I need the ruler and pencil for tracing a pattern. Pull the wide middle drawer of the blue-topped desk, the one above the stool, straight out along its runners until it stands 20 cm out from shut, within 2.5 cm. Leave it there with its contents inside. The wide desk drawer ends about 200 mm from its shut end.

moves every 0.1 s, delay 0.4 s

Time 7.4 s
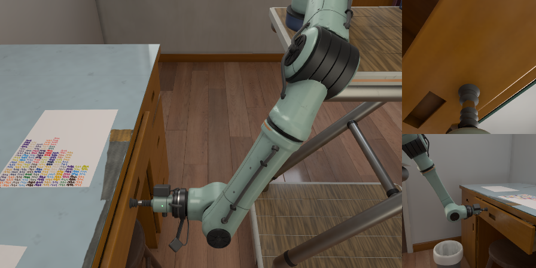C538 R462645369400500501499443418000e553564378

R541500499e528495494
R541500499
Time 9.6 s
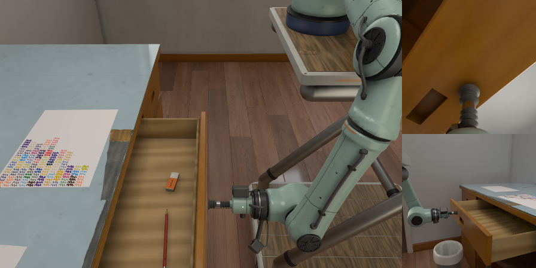C538 R505645368400500501499443418040e580557372

R522499501e516498500
R529499500
R533499499
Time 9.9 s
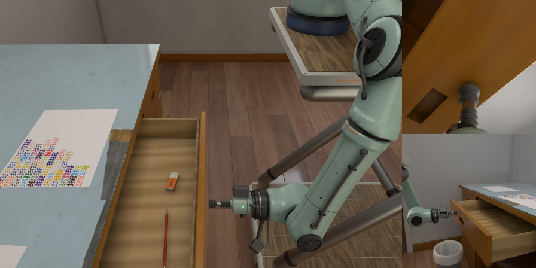C538 R505645368400500501499443418040e581557372

R531499500
R525499500
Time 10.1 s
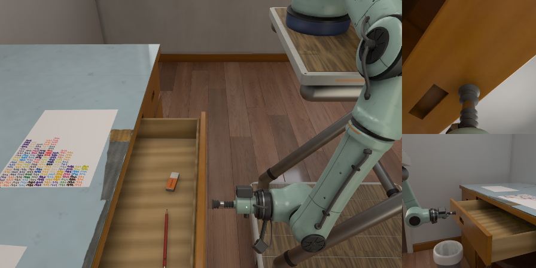C538 R508645368400500501499443418040e582556372

R514498500
R505499501
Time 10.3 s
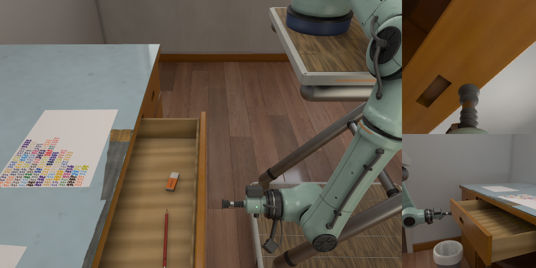C538 R514645368400500501499443418040e587556372

hold
hold
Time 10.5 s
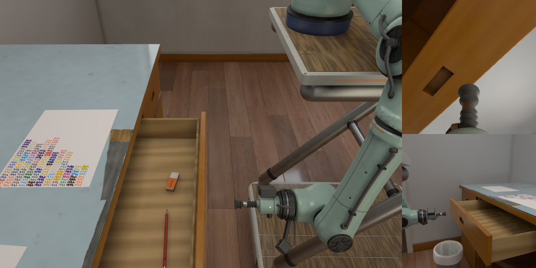C538 R521645368400500501499443418040e590555372

R500499500
hold
